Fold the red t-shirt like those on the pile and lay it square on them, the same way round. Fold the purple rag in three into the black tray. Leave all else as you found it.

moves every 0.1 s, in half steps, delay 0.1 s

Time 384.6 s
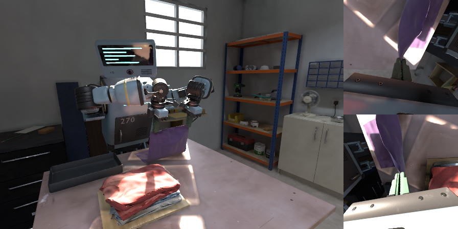C514 R481573449486597522553526419002e412527436 L524574478486597522447474581002e556525538

R523540465492500495500e511512502 L522538466493500496500
R520534470493500496500e511512502 L520536470493500496500
R516528475495500497500 L515530476493500496500
R512522482495500497500 L511522483
R508512491 L507510490
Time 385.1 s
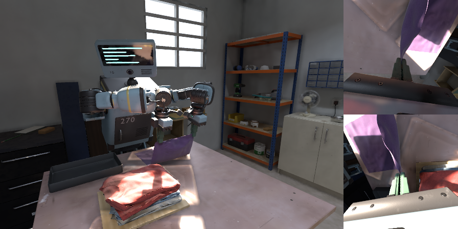C514 R485582442489598516554520418002e415530437 L529583470490598517446480582002e555529535

L502504497498500499500
L500500500
hold
hold
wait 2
R494506501497500498500 L496506502496500500500
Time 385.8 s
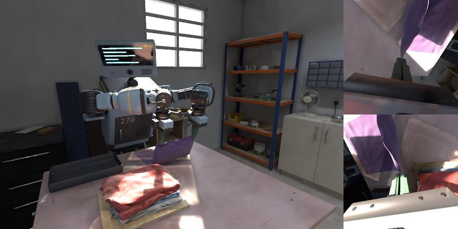C514 R486582441489598516554519418002e415531437 L529583470490598516446481582002e555529535

R491514503493500496500 L493514507492500497500
R484520506490500493500 L491520511490500493500e510494518
R483526508487500491500 L488524511487500491500e510496521
R481528511486500489500 L485526516485500490500
R479526517486500489500 L484526521485500490500
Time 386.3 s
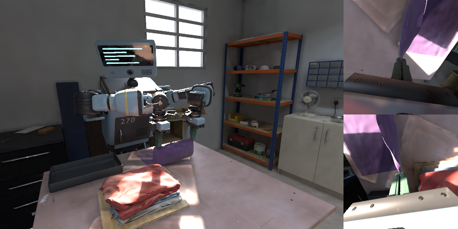C514 R483587442494599508555510417002e409531434 L527588471494599508445490583002e557529538

R479528525485500490500 L484526525485500490500
R481520526485500490500 L484518525483500489500
R482518529485500490500 L483518527483500489500
R482520529485500490500e485490497 L483518527485500490500
R481524526485500490500 L484522525487500491500e509498520
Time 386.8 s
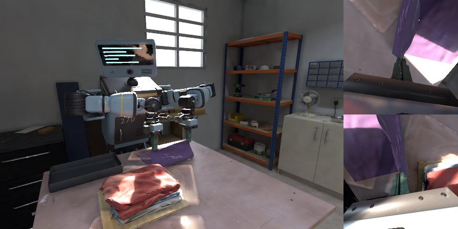C514 R477593449504600494555492417002e401531431 L522594478505600493445508583002e561530546

R483526527487500491500 L484526525487500491500
R484528525487500491500 L485526524485500490500
R485530524487500491500 L486528522487500491500
R486530522487500491500 L487528520487500491500
R486532522488500492500 L489530521488500492500
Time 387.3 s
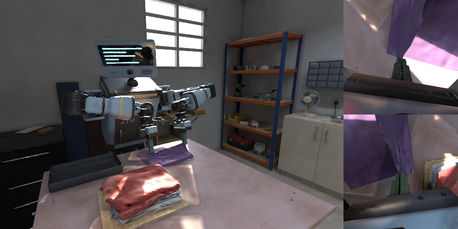C514 R473600456513597480554476419002e399531431 L518601484513597480446524581002e563531550

R487534520488500492500 L488532518488500492500
R489536517488500492500 L489534517488500492500
R491536513490500493500 L491532513490502493500
R492532509492500495500 L493530510490500493500
R494526506492500495500 L495526508492500495500
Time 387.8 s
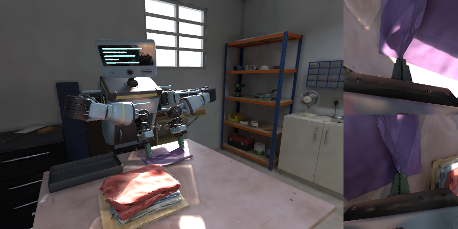C514 R469611461521593468551462423002e402537431 L515610489521593468449538577002e564538549

R497520505493500496500 L497520505493500496500
L499510502
hold
hold
R499502502 L498504503
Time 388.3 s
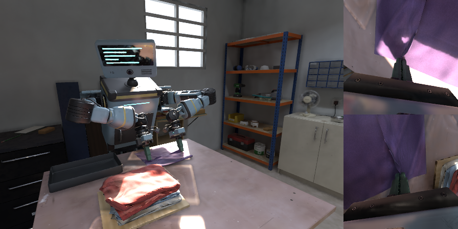C514 R469614462523591465550458424002e404539431 L514613490523590464450543575002e564540548

R499504502 L497504505
R499504502 L495506508
L495506508
R497502501
hold
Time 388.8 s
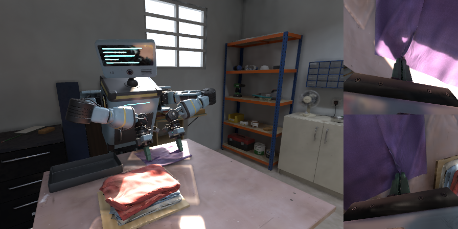C514 R468614463523591465550458424002e404539431 L513613491524590464450543575002e564541548

R500502500
hold
R500502500500500500507 L500506504502500501510
L500506504502500501508
R500498500500500500510 L499504502503500499515
R500496500 L499506502
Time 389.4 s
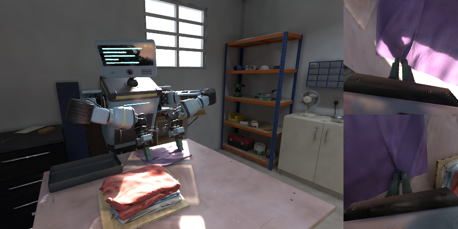C514 R468614462524591465550457425015e404539431 L513613492524590464450543575009e564540548

L500506504
R500498500
R499498502 L500506504
R496498507502500501500e502492501 L493506510505500503500e498494499
R490496515505500503500 L488502518511500505500
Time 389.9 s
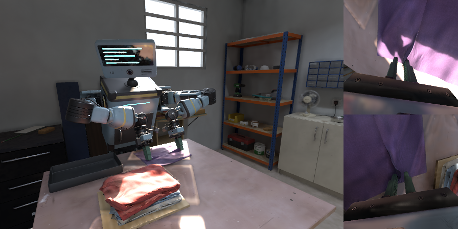C514 R468614463523591465550458424018e404538431 L513612492524590464450543575017e563540548

R486492522508500505500 L484498525516500505500
R480490527512502508503 L480492527519500508503
R476484530515500510500 L477484528521500509500
R475480531517500511500 L476480530522500507500
R477476533517500511500 L475480531524498506500
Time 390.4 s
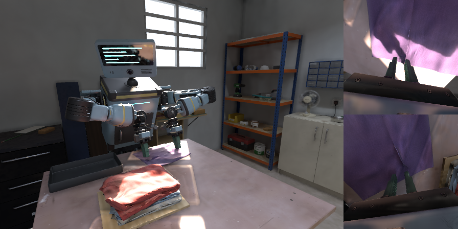C514 R464611469518595473552468421021e403537431 L508611498518596477448529580021e563537547

R476476534518500512503 L474480533524498506503
R474482533517500511500 L472482532521498504500
R474488533515500510500e497490501 L472488532519498503500e487482480
R474496533512500510500e500496500 L472496532515500503500e488490478
R476504534512500508500e501508498 L471504534512500500500e489500476
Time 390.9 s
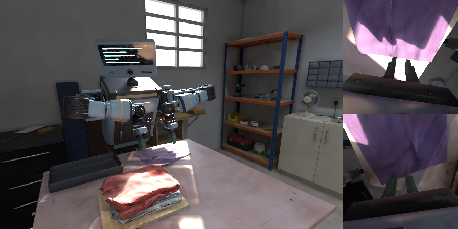C514 R456605479507599490554487417024e400534431 L500606508513599499446508583024e559532541

R474508536512500508500e503512499 L471508534510498499500
R474510533510500507503 L472508532510498499503
R476514530508500505500 L474512529507500500500
R481520526507500504500 L479518525506500502500
R490526515505500503500 L489524514
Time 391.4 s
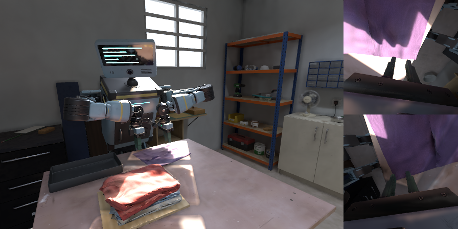C514 R450608487501600498555498416027e401537430 L493608516513599507445502584027e556534535

R497530505 L494528506
R499528502 L496524502
R499522502 L499518502
L500510500
R500504500
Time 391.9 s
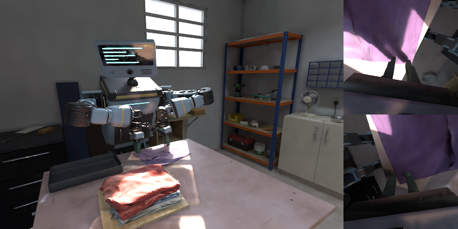C514 R448615490500600500555500416027e402543430 L491614518513599508445500583027e555539532

hold
hold
R498498499500498500500 L498502503501498498500
R497498501500496500500 L495500504502496497500
R496498500500494500500 L491498506503496495500
R494496501500494500500 L488496507504494493500
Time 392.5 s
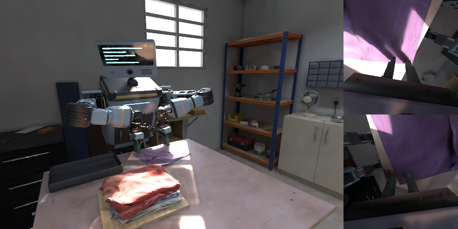C514 R448615490500600500557500418027e402542430 L490614518514599510443500582027e554538530

R493498500500492500500 L485496509504492493500
R493500500500490500500 L485498509503490495500
R494502498500492500500 L486500507503490495500
R497502498500492500500 L488502507503492495500
R498504499 L492506505
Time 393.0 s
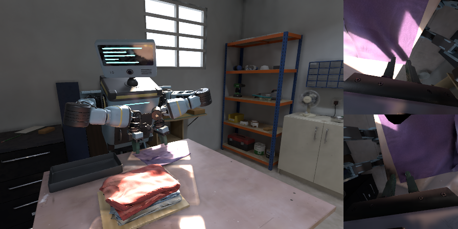C514 R446615490500600500562500422027e401542430 L487614521518597514438500578027e550539524

R500506500 L497508501
hold
R500502500
hold
hold
R500502500 L500508500
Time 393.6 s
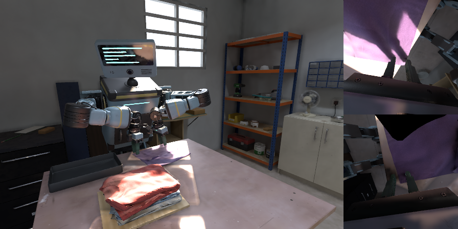C514 R446616489500600500564500423028e400543430 L486614521520597515436501577027e548539522

R500506500 L500510500
hold
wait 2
R500506500500500500495 L500508500501500503493
R501506498
R502506497502500501494 L503508499503500502495
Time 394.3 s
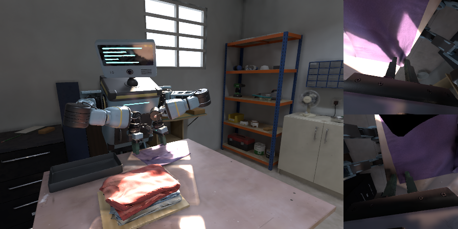C514 R446616489500600499564499423023e401543430 L486614521519597514436501577021e548539523

R502506497 L504508498
R502506497502500501492 L506508494500500500493
R503506495 L507508493
R502506497502500501497 L506508494500500500497
R503506495 L506508494
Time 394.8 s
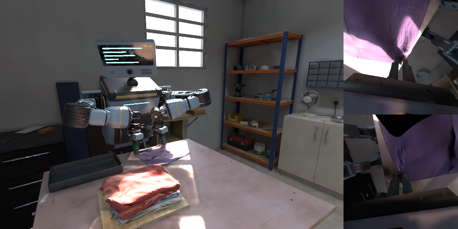C514 R447616488500600500564500423006e400543430 L486614520519597515436500577008e549539523

R503506495500500500497 L506508494500500500497
R503506495 L506508494
R503506495 L506508494
R504506493 L506508494
R504506493 L506508494
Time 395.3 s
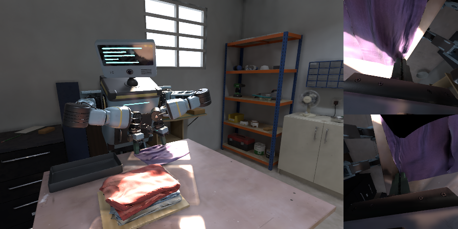C514 R447616488500600500564500423003e400543430 L487614520518597516436500577003e549539524

R503506495500500500490 L506508494
hold
hold
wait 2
R503498495e500490500 L505500496
R504488493 L506492494
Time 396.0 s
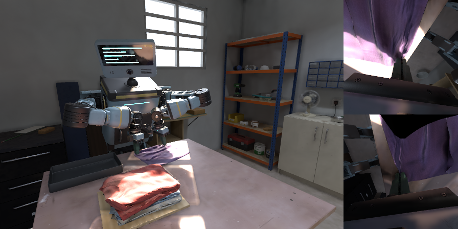C514 R447616488500600500564500423002e400543430 L487614519518597516436500577003e549539524

R504476493 L506482494e501480506
R504468493 L506472494
R507466493 L507468493
R511464490503500502500 L510466488502500501500
R516466482504500505500 L515470484504498505500
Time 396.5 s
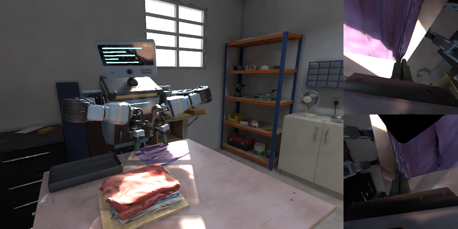C514 R449609486500600500564500423002e399538430 L489609517519597515436500577003e550534526

R520472477506500506500 L519474479506498506500
R521474475507500507500 L520476477506498506500
R521474475508500505500 L520478477506498509500
R522480474507500504500 L521484475506498509500
R526486471506500506500 L522488474506498509500
